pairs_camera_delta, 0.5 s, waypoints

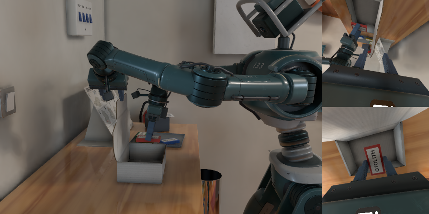R -42 104 1284, -21 96 20, 9 -19 98, 43. L -152 -33 1118, 3 51 86, -100 -5 6, 44. Base. Camera 480, 1 -98 -19

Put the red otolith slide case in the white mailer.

R: position x=-22 y=+94 z=-54 rotation rx=-0.2 ry=-0.8 rz=+0.0 grip=-5 | L: position x=+0 y=+0 z=+0 | base forward=+0 left=+0 turn_left=+0.0
